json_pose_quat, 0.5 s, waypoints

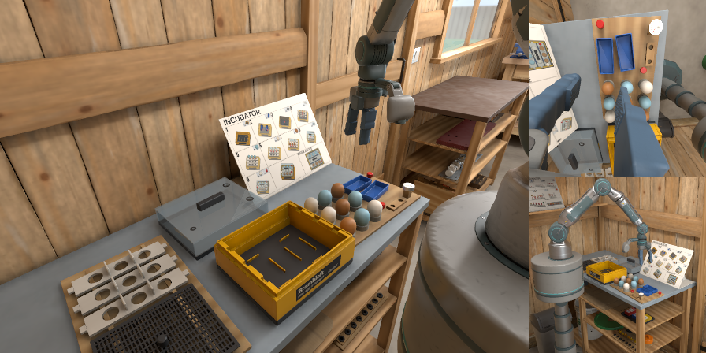R 575 -125 1055, 0 1 -100, -100 2 0, 57. Base. Camera -115 449 1420, 82 -30 -49, -37 -93 -5
{"arm": {"position": [0.575, -0.125, 1.055], "rotation": [0.001, -0.700, 0.714, 0.003], "gripper": 0.057}, "base": [0.000, 0.000, 0.000]}

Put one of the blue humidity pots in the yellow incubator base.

{"arm": {"position": [0.592, -0.151, 0.993], "rotation": [0.000, -0.796, 0.605, 0.002]}}
